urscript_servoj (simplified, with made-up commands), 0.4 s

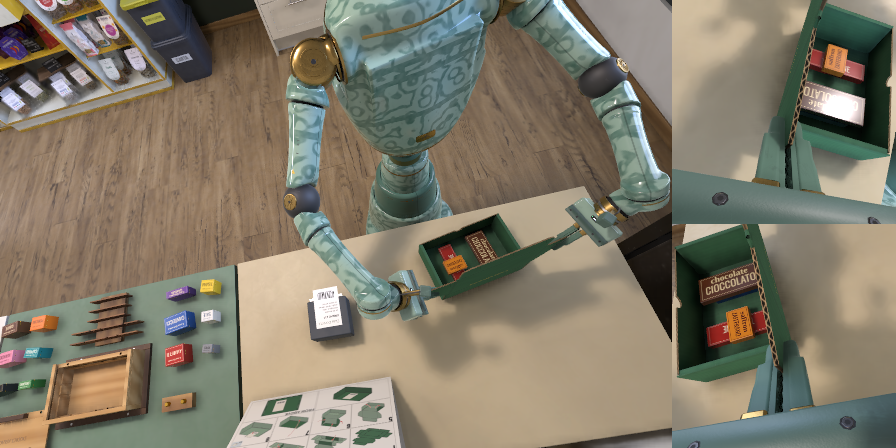R joints 53 32 -52 62 122 -83 -51, 547 -168 168, 6 70 -71, 100 -8 0, 2. L joints 54 33 -55 62 123 -81 -52, 549 167 170, 6 -71 -71, -100 -9 0, 2. Torso joints 485. Base. Camera 691 -310 1061, -43 -3 -90, 33 93 -19
right: servoj([0.9171, 0.5648, -0.9156, 1.0826, 2.1280, -1.4403, -0.8929])
right: rq_move(250)
left: servoj([0.9374, 0.5721, -0.9545, 1.0782, 2.1554, -1.4185, -0.9029])
left: rq_move(250)
set_torso([0.485])
set_base([0.000, 0.000, 0.0000])

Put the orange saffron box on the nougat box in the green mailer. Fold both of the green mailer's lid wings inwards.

right: servoj([0.7875, 0.7182, -0.9365, 1.4537, 1.8218, -1.0788, -0.5302])
right: rq_move(255)
left: servoj([0.8385, 0.7360, -1.0159, 1.4461, 1.8602, -1.0378, -0.5349])
left: rq_move(255)
